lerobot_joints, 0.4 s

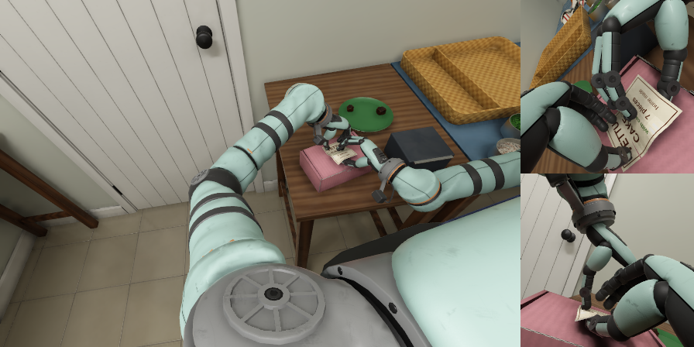R joints 29 44 -74 117 -34 -72 145, 422 -68 86, 63 47 -61, 74 -14 66, 18, tips 13 23 105, 18 54 105, 4 54 105. L joints 58 18 -54 76 91 -70 -11, 469 -72 75, 1 -1 -100, -8 100 -2, 30, tips 13 -18 104, 18 -60 105, 3 -60 105. Torso joints 288. Base. Camera 50 226 614, 59 -11 -80, -30 -95 -9
{"right_j1.pos": 29.5, "right_j2.pos": 44.1, "right_j3.pos": -74.5, "right_j4.pos": 117.0, "right_j5.pos": -34.5, "right_j6.pos": -72.4, "right_j7.pos": 144.8, "right_grip.pos": 22, "right_thumb_x.pos": 12.5, "right_thumb_y.pos": 23.5, "right_thumb_z.pos": 104.6, "right_index_x.pos": 18.0, "right_index_y.pos": 53.6, "right_index_z.pos": 105.2, "right_middle_x.pos": 4.0, "right_middle_y.pos": 53.6, "right_middle_z.pos": 105.2, "left_j1.pos": 58.3, "left_j2.pos": 18.1, "left_j3.pos": -54.5, "left_j4.pos": 76.5, "left_j5.pos": 90.7, "left_j6.pos": -70.2, "left_j7.pos": -11.2, "left_grip.pos": 37, "left_thumb_x.pos": 12.6, "left_thumb_y.pos": -17.9, "left_thumb_z.pos": 104.3, "left_index_x.pos": 17.8, "left_index_y.pos": -60.3, "left_index_z.pos": 105.3, "left_middle_x.pos": 3.1, "left_middle_y.pos": -60.4, "left_middle_z.pos": 105.1, "t1.pos": 288.5, "forward.pos": 0.0, "left.pos": 0.0, "turn_left.pos": 0.0}

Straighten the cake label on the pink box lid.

{"right_j1.pos": 28.6, "right_j2.pos": 44.3, "right_j3.pos": -74.6, "right_j4.pos": 117.6, "right_j5.pos": -35.1, "right_j6.pos": -72.6, "right_j7.pos": 144.8, "right_grip.pos": 22, "right_thumb_x.pos": 12.6, "right_thumb_y.pos": 23.3, "right_thumb_z.pos": 104.6, "right_index_x.pos": 18.9, "right_index_y.pos": 54.3, "right_index_z.pos": 104.8, "right_middle_x.pos": 4.0, "right_middle_y.pos": 54.5, "right_middle_z.pos": 105.0, "left_j1.pos": 57.4, "left_j2.pos": 17.8, "left_j3.pos": -54.3, "left_j4.pos": 75.7, "left_j5.pos": 90.4, "left_j6.pos": -69.3, "left_j7.pos": -12.7, "left_grip.pos": 39, "left_thumb_x.pos": 12.6, "left_thumb_y.pos": -18.0, "left_thumb_z.pos": 105.2, "left_index_x.pos": 17.8, "left_index_y.pos": -60.9, "left_index_z.pos": 105.2, "left_middle_x.pos": 2.6, "left_middle_y.pos": -61.5, "left_middle_z.pos": 106.0, "t1.pos": 288.0, "forward.pos": 0.0, "left.pos": -0.2, "turn_left.pos": 0.0}
